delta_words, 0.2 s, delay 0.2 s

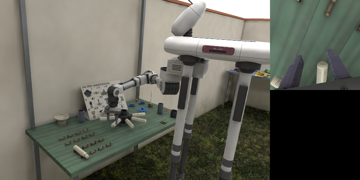R -119 627 1329, 0 100 0, -99 0 11, 47. Base. Camera 744, 2 28 96, 100 -6 0

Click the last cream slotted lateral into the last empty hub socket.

R left 63 down 19 near 100 ccw 21 B500500500
